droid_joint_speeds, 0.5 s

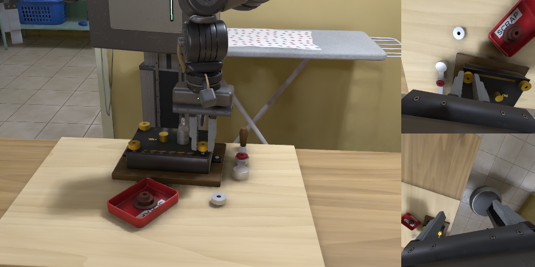R joints 144 23 -126 114 -59 40 -136, 457 -192 1138, 1 1 -100, -73 -68 -1, 110. L joints 113 31 -120 97 -70 18 159, 551 270 967, 0 0 -100, 9 -100 0, 21. Torso joints 710. Base. Camera 1326 458 1390, -87 -22 -45, -25 97 1

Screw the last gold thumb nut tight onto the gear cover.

[0.00, 0.00, 0.00, -0.01, 0.00, 0.00, 0.00, 0.00, -0.02, 0.00, 0.00, 0.00, 0.01, -0.02, 0.00, 1.00, 0.000, 0.000, 0.000, 0.000]
